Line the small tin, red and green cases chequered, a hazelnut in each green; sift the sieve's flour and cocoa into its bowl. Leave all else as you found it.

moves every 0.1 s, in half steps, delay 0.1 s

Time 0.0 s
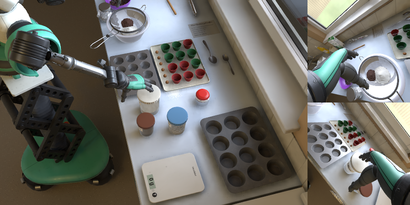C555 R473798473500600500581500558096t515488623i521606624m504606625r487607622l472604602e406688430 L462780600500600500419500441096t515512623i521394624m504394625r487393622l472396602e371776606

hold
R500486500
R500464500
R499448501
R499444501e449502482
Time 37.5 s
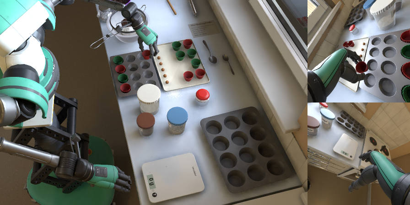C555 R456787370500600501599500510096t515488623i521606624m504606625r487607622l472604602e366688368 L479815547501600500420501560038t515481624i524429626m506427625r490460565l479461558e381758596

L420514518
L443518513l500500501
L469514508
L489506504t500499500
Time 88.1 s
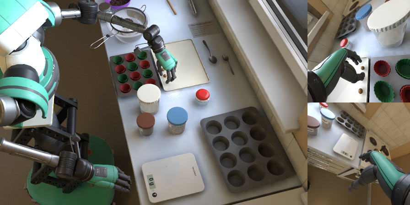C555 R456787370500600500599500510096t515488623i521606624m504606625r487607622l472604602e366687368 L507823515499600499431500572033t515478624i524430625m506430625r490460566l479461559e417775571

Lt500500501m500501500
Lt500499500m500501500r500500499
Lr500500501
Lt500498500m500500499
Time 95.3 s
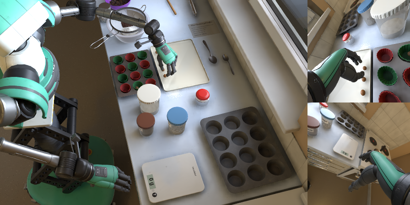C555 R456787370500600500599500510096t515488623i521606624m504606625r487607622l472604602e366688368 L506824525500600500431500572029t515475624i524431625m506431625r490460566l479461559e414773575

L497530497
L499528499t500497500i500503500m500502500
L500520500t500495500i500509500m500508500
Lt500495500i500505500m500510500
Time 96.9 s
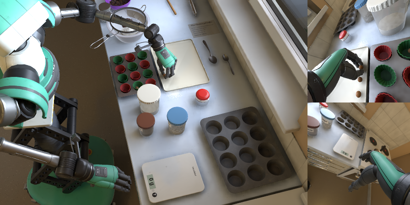C555 R456787370500600501599500510096t515488623i521606624m504606625r487607622l472604602e366688368 L506827524500600500431500572010t515467624i524442626m506442625r490459562l478461556e413774576

L419460504e443474556
L405478504
L414490504
L445500502
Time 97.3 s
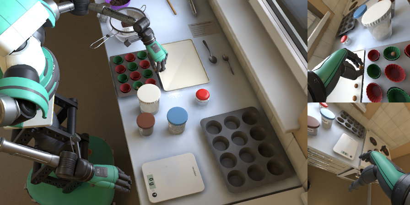C555 R456787370500600501599500510096t515488623i521606624m504606625r487607622l472604602e366688368 L490820525501600500431500572010t515467624i524442625m506442625r490459562l478461556e401769586

L477502499
L497502497
hold
hold
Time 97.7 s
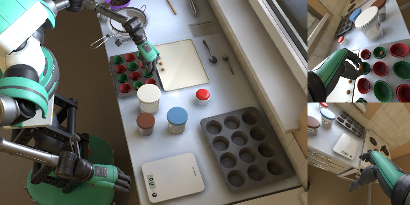C555 R456787370500600501599500510096t515488623i521606624m504606625r487607622l472604602e366688368 L486820525500600500431500572010t515467624i524442625m506442625r490459562l478461556e399768587

L499498501
hold
hold
L501512499
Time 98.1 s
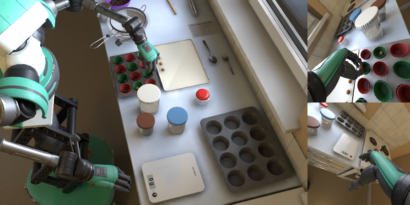C555 R456787370500600500599500510096t515488623i521606624m504606625r487607622l472604602e366688368 L485820525500600500431500572010t515467624i524442625m506442625r490459562l478461556e399768587

L503522497t501497499i499501499m500501499
L501518499t500499500i500501500
L500508500t500501500i500499500m500499500
L500502500t500502500i500499500m500498500
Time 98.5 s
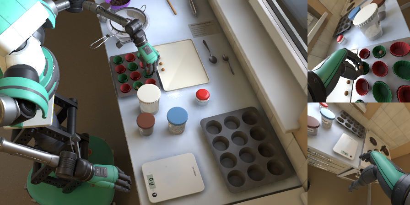C555 R456787370500600500599500510096t515488623i521606624m504606625r487607622l472604602e366688368 L486823525500600500431500573011t515468624i524441626m506442625r490459562l478461556e399770587

Lt500502500i500498500m500497501
Lt500503500i500497500m500497500
Lt500504500i500494500m500494500r500500501l500500501
Lt500504500m500493500r500500502l500500502
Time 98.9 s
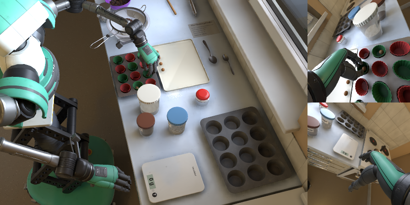C555 R456787370500600500599500510096t515488623i521606624m504606625r487607622l472604602e366688368 L486823525500600500431500572016t514470624i524439626m506440625r490459562l478461556e399770587

Li500497500m500494500
Lt501503500m500495501r500500502
Lt501504500m500496501l501500501
Lm500497501l501500501
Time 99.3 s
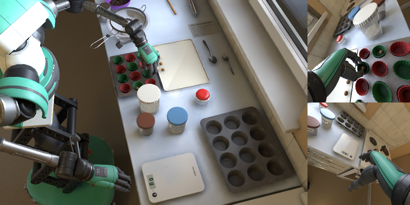C555 R456787370500600500599500510096t515488623i521606624m504606625r487607622l472604602e366688368 L486823525500600500431500572022t515472624i524436625m506434625r490459564l478461558e399770587

Lt500503501i500498500r500501501
L503496503t500501500i500499500r500501501
L512486508t500498500i499501500m500501500r500500499l500500499
L531480517r500500499
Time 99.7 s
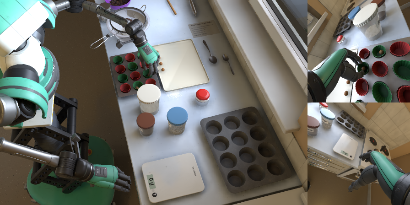C555 R456787370500600501599500510096t515488623i521606624m504606625r487607622l472604602e366688368 L486822525500600500431500572025t515474624i524435625m506432625r490460566l479461559e400769587

L560488532t500499500i499500500m500501500
L576504541t500502500i500497500m500499500r500500501l500500501
L570516538i501496500m500498500
L551520527t500502500
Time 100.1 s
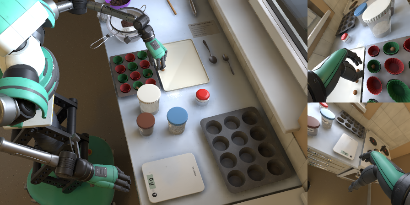C555 R456787370500600500599500510096t515488623i521606624m504606625r487607622l472604602e366688368 L498821532500600500431500573025t515473624i523434625m506433625r490460565l478461559e407771581

L526514515r500500501
L509504505
hold
L500500500
